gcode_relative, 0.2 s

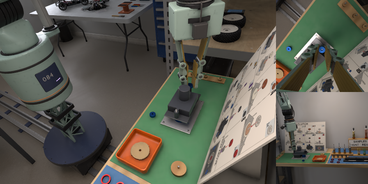R 854 90 99, 0 -3 -100, 82 57 -2, 19. Camera 998 -371 475, -48 60 -65, 84 51 -15

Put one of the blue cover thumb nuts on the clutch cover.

G91 G1 X-0.3 Y0.6 Z-0.1 A0.0 B-0.4 C-17.1 S0.0
